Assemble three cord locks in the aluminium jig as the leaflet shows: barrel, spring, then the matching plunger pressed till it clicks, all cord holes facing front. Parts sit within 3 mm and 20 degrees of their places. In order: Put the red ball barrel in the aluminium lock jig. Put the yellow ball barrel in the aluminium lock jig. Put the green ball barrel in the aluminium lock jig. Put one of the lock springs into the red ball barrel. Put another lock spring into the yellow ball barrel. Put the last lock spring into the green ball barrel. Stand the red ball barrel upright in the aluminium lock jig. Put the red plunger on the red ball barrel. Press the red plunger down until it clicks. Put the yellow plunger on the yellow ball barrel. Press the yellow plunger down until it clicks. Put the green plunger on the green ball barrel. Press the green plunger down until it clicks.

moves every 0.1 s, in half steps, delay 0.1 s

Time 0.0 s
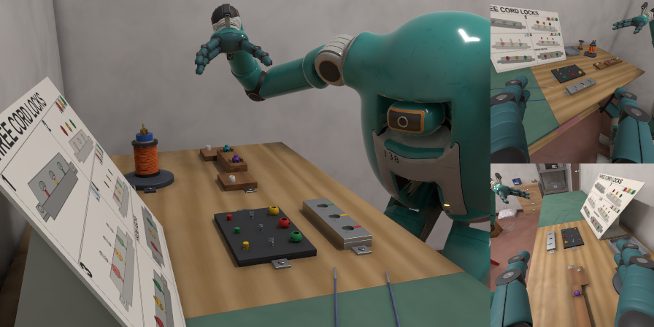C517 R492525516509539408400503492126t500425646i512574647m488574647e509551621 L585533403412533534533491594126t500575645i512426647m488426647e668575413

hold
B503502506
B510506520
B517511534
B519513538
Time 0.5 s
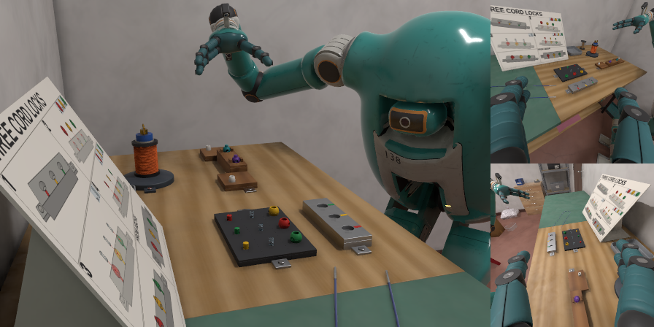C517 R492525509512538409401503488126t500425646i512574647m488574647e507551617 L590533400411533531530492595126t500575645i512426647m488426647e670575413

B515510529
hold
hold
hold
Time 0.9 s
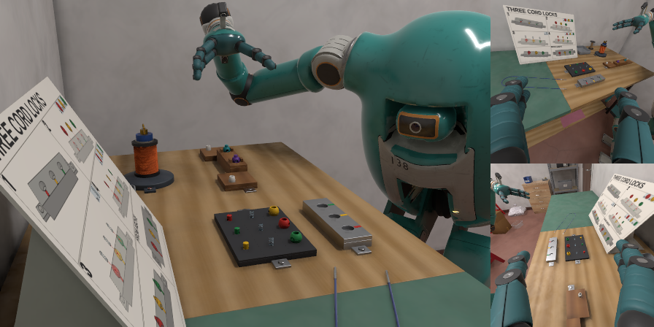C517 R493525493519539410402503481126t500425646i512574647m488574647e499551600 L598533391409533525523491597126t500575645i512426647m488426647e679575411

hold
hold
hold
hold
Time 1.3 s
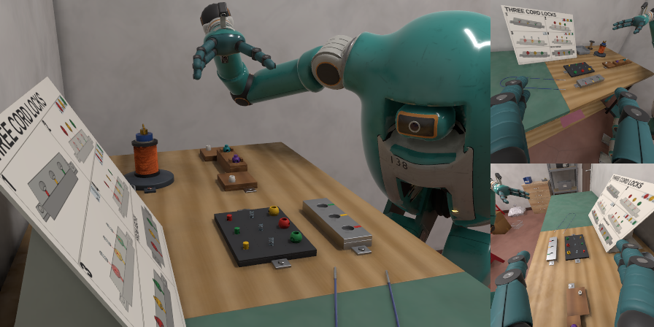C517 R493525494518539410402503481126t500425646i512574647m488574647e499551601 L597533392409533525523491597126t500575645i512426647m488426647e679575411

hold
hold
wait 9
R503504492t500506500i500494500m500494500
R505508485t500512500i500488500m500488500
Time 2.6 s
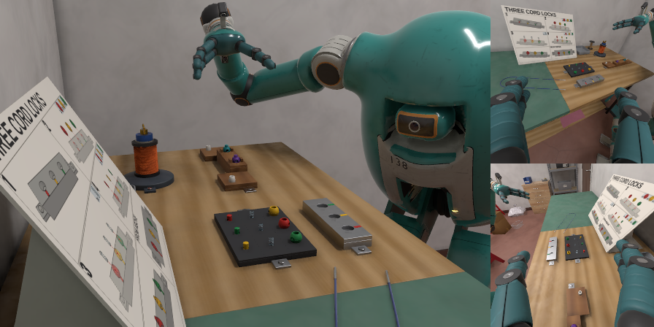C517 R493525494518539410402503481126t500425646i512574647m488574647e499551601 L597533392409533525523491597126t500575645i512426647m488426647e679575411

R505506488
Rt500510499i500490499m500490499
Rt500507500i500489500m500489500
Rt500506500i500489500m500489500
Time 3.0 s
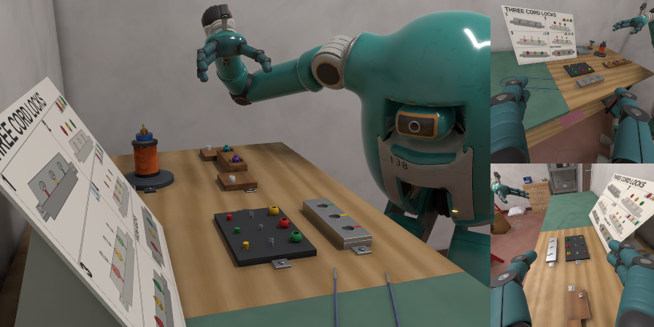C517 R494526492518539410402503481107t500437646i512561647m488561647e499551601 L597533392409533525523491597126t500575645i512426647m488426647e679575411

Rt500505500i500488500m500488500
Rt500506499i500489498m500489498
R500502497t500507500i500488494m500488494
R500506494500498500500t500508500i500488489m500488489e495506491
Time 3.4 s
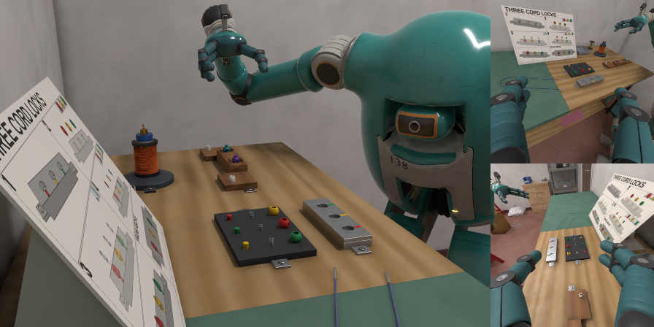C517 R494526492518539410402503481086t500445646i512548646m488548646e499551601 L597533392409533525523491597126t500575645i512426647m488426647e679575411

R502512490501496502500t500509499i500487486m500487486e491512484
R501514486503494500500t500509496i500489489m500489489e487514479
R504518480503494500500t500509492i500490494m500490494e485514473
R506522476504492502500t500509489i500490498m500490498e484516472
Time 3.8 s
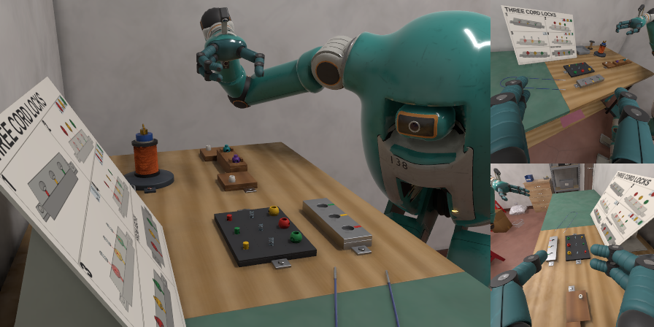C517 R494528490521540411402503479059t500455644i512531633m488531633e497553598 L597533392409533525523492597126t500575645i512426647m488426647e679575411

R509526474504490505500t500512487i500488499m500488499e481518466
R512526468504488505500t500511491i500495500m500495500e479518460
R516530463507486505500t500509495i500495500m500495500e475518453
R517530459508486506500t500506499i500497500m500497500e473516447
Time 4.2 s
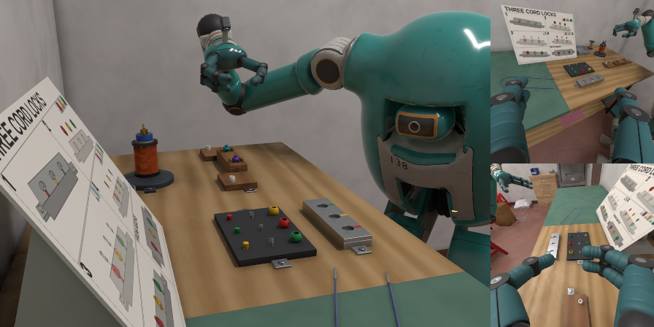C517 R496534484526543414404501471034t500469631i512520631m488520631e493557591 L597533392409533525523491597126t500575645i512426647m488426647e679575411

R522532455508484509500t500505500e473516441
R525530452508482512500t500508500e472512437
R526530451509482513500e471506433
R531532450510480515500t500505500e471504427
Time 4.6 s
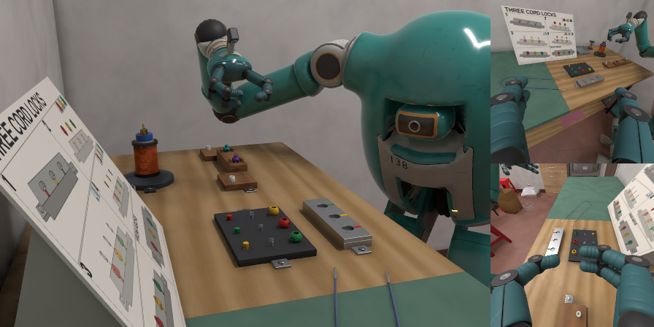C517 R500539476533549419408498461026t500475630i512517631m488517631e487560578 L597533392409533525523491597126t500575645i512426647m488426647e679575411

R533528450512480516500t500500499i500499500m500499500e473498426
R538526449511480519500t500502499i500497499m500497499e473490423
R538526452511480522500t500499500i500499500m500499500e476484423
R535526454512480526500t500502500i500501500m500501500e477480425
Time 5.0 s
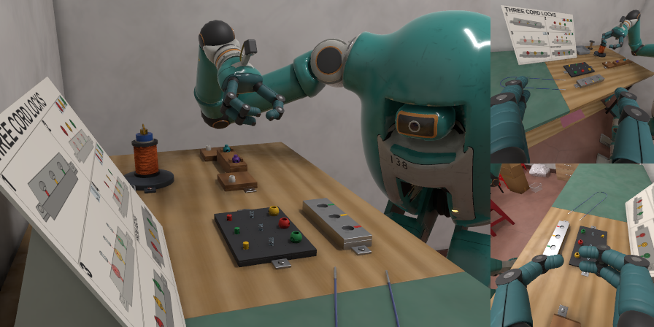C517 R509547463538561430417490446020t500480629i512516630m488516630e481559562 L597533392409534525523491597126t500575645i512426647m488426647e679575411

R532522457511480528500e482474423
R531520460511480531500t500502500
R527518464511482531500
R522516468512484532500e488460434
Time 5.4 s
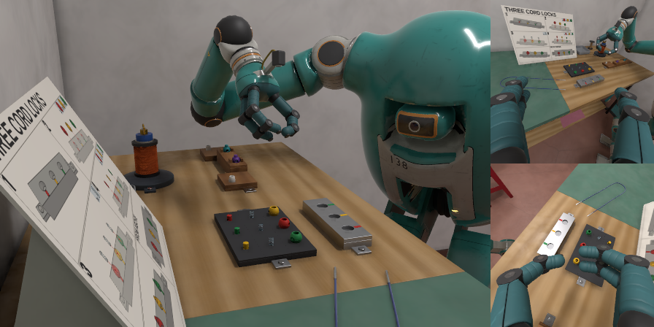C517 R515552455535572441427481434019t500481629i512517630m488517630e476554545 L597533392409534525523491597126t500575645i512426647m488426647e679575411

R518514472510486533500e492454436
R513510473509486535500e494452441
R509508477507488533500e497452447
R503504479506490532500e499454453
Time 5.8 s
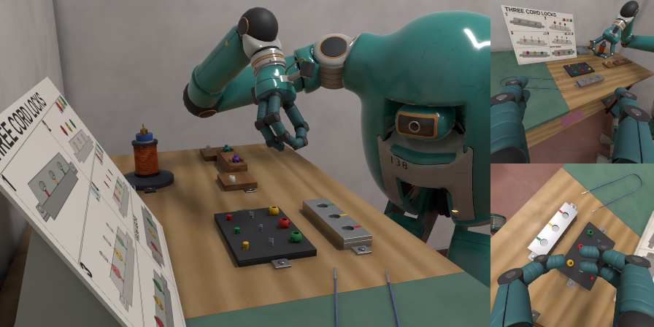C517 R519556448522584451442471424018t500482629i512517630m488517630e474544531 L597533392409533525523491597126t500575645i512426647m488426647e679575411

R498502483508492530500e502456456
R497500484506494529500e503456463
R495500488504494526500e503460473
R494496490504494523500e503466476
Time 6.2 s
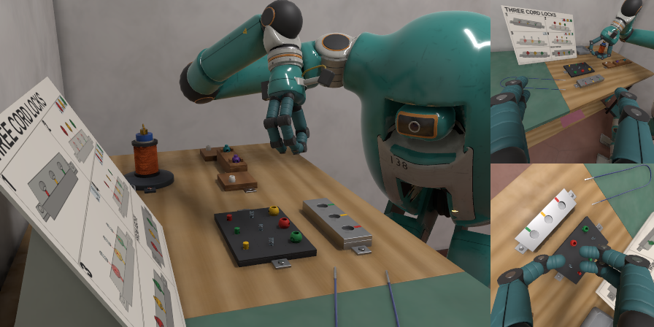C517 R519557444502590457457462418018t500482629i512517630m488517630e474535522 L597533392409533525523491597126t500575645i512426647m488426647e679575411

R493496492504496520500e504468478
R493496492503498516500e503474485
R495496494500500513500e504482486
R495498497501500510500e504490489
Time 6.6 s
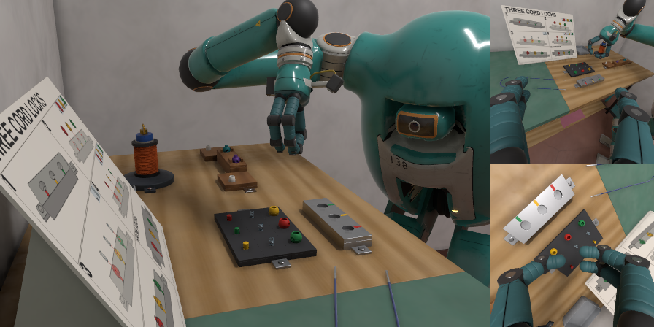C517 R517556442490591460465459416018t500482629i512517630m488517630e475528517 L597533392409533525523491597126t500575645i512426647m488426647e679575411

hold
hold
R500502500502500499500
R500508497506500498500
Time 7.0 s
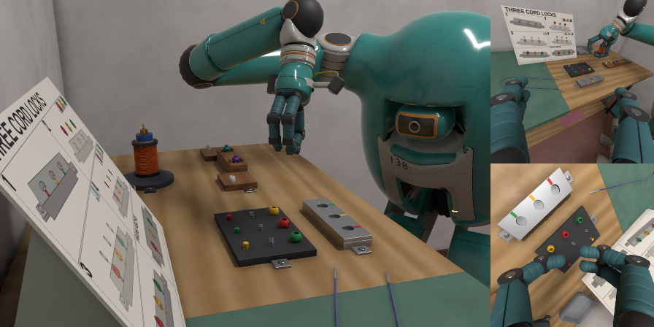C517 R517555441486591460467458416018t500482629i512517630m488517630e475526516 L597533392409533525523491597126t500575645i512426647m488426647e679575411

R499516493513500497500
R498532489522498495500
R496548483528498492500
R495562478531500489500
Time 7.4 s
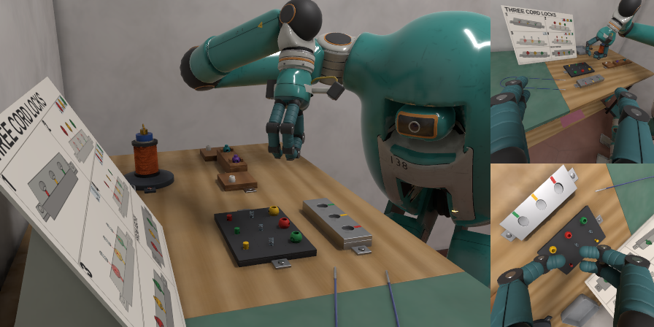C517 R516559440488594469467467412018t500482629i512517630m488517630e477528513 L597533392409533525523491597126t500575645i512426647m488426647e679575411

R493568477531500489500
R495566478531500489500
R496556483528500492500
R497538487517500496500
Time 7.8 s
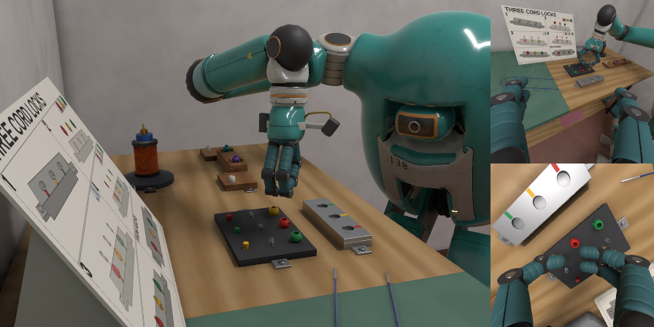C517 R515573436496600492465491407018t500482629i512517630m488517630e481534504 L597533392409534525523491597126t500575645i512426647m488426647e679575411

R498524491
R497512497502500499500
R500504500
hold
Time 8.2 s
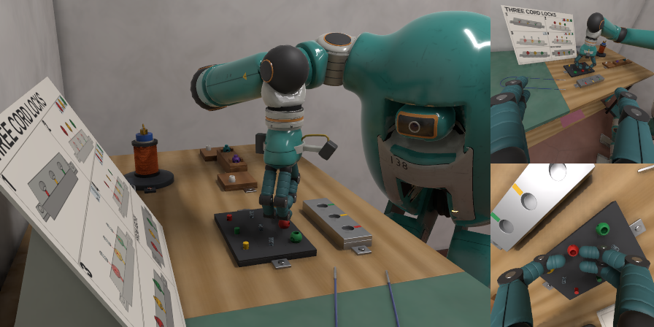C517 R515580435499600500465500406018t500482629i512517630m488517630e483536501 L597533392409533525523491597126t500575645i512426647m488426647e679575411

hold
hold
R500504500498500501500
R503510500e498498504
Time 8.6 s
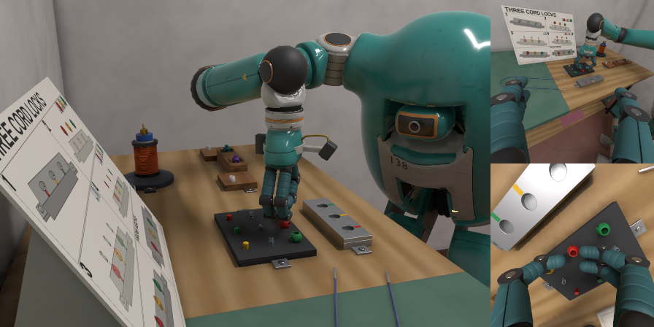C517 R515580435499600500465499406018t500482629i512517630m488517630e483536501 L597533392409533525523491597126t500575645i512426647m488426647e679575411

R503516500498500501500
R500518500
R500520500
R500514500
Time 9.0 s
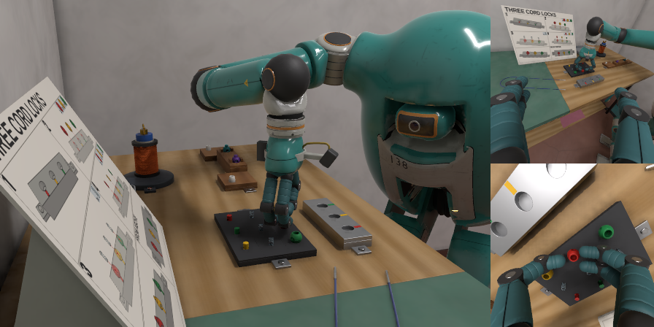C517 R515583435498600499465498406018t500482629i512517630m488517630e483537501 L597533392409533525523491597126t500575645i512426647m488426647e679575411

R500510500
hold
R500502500
Rt500504500i500496500m500496500
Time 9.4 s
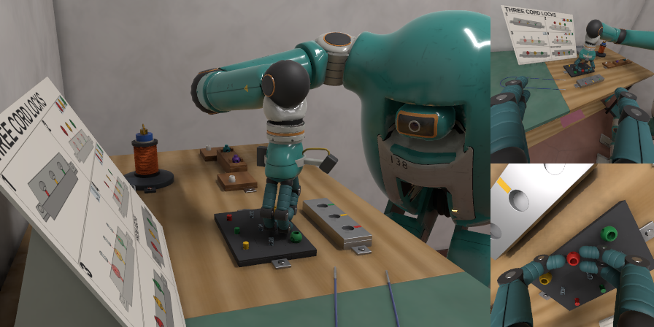C517 R515585434498600499465498406018t500482629i512517630m488517630e483538502 L597533392409533525523491597126t500575645i512426647m488426647e679575411

Rt500505500i500495500m500495500
hold
Rt500500499i500499500m500499500
Rt500500499i500500499m500500499
Rt500501499i500499499m500499499
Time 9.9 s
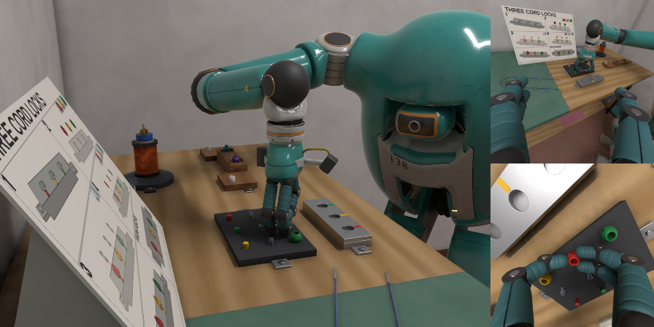C517 R515585435498600499465498406010t500486629i512513631m488513631e483538502 L597533392409533525523491597126t500575645i512426647m488426647e679575411

hold
hold
R500494500
R500488500
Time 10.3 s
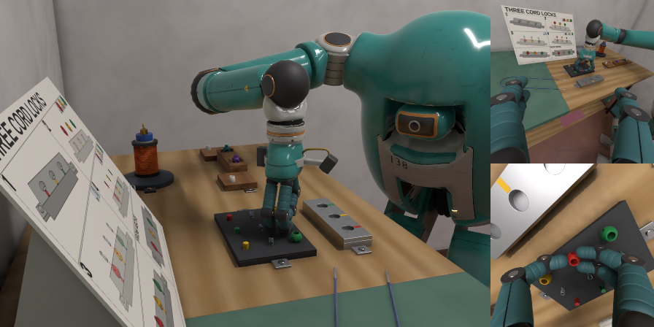C517 R515585435498600499465498406010t500486629i512513630m488513630e483538502 L597533392409533525523491597126t500575645i512426647m488426647e679575411

R500478500
R501474502500498500500
R507478499500494500500
R513488497500486500500
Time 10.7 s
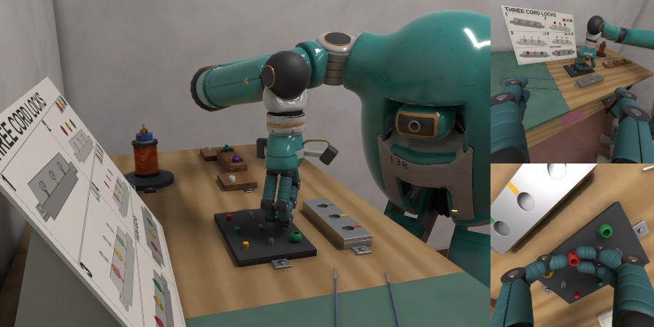C517 R515581435498600499465498406010t500486629i512513630m488513630e483536501 L597533392409533525523491597126t500575645i512426647m488426647e679575411

R526494493500476500500
R539494490502470499500e512482477
R548496488502466499500e515472471
R554496486500464500500e519480467
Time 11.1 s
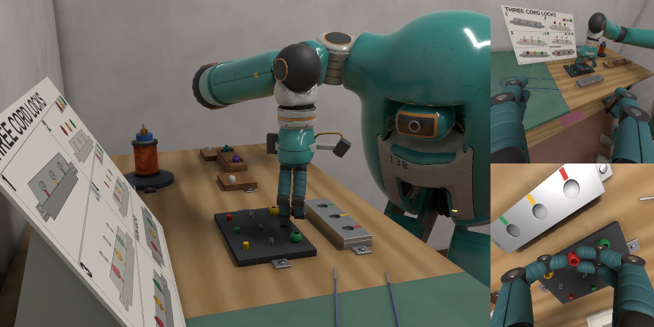C517 R520579433498600499481499402010t500486629i512513630m488513630e484534498 L597533392409533525523491597126t500575645i512426647m488426647e679575411

R558498487500464500500
R556500489500464500500
R551504488500464500500
R542508490500466500500i500499500
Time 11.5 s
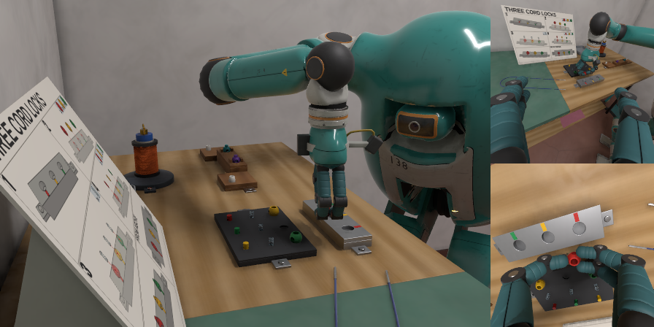C517 R532578430498600499508499400010t500486629i512513630m488513630e489532491 L597533392409533525523491597126t500575645i512426647m488426647e679575411

R530510492502474499500
R519510494502482499500
R509508498
R502506499
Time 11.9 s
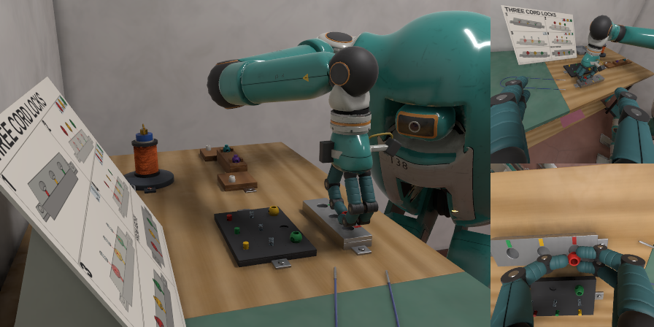C517 R539580429498600500528500404010t500486629i512513630m488513630e493533486 L597533392409533525523491597126t500575645i512426647m488426647e679575411

R500504500
Rm500499500
hold
hold
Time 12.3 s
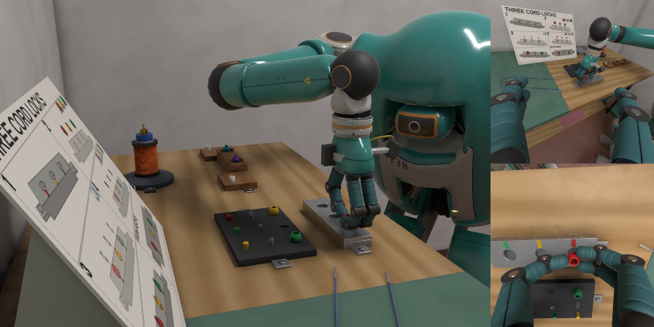C517 R540581428498600500528500404010t500486629i512513630m488513630e493533486 L597533392409533525523491597126t500575645i512426647m488426647e679575411

R500502500498498501500
R500504500
R500508500
R500510500
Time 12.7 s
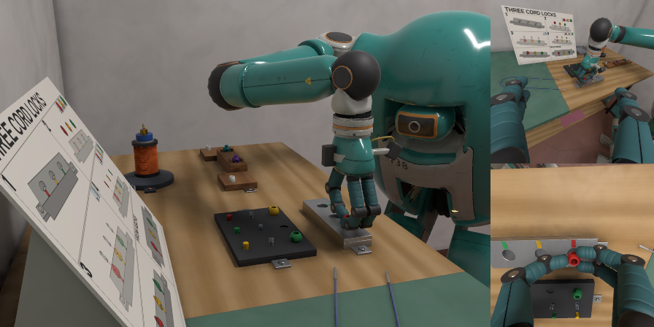C517 R540582428498600499529500404010t500486629i512513630m488513630e493533486 L597533392409533525523491597126t500575645i512426647m488426647e679575411

R500508500
R500506500
hold
Rt500499500i500501500m500501500
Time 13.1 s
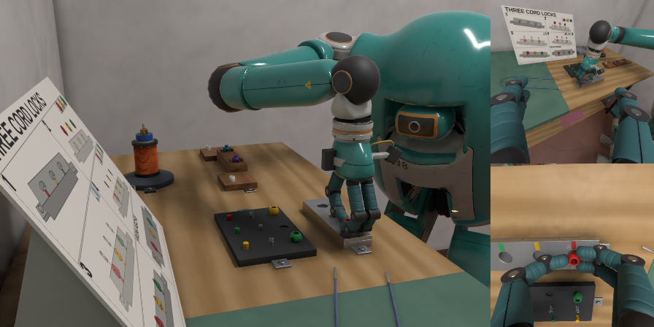C517 R540583428498600499529500404010t500486629i512513630m488513630e493534486 L597533392409533525523491597126t500575645i512426647m488426647e679575411

Rt500497500i500503500m500503500
hold
hold
hold
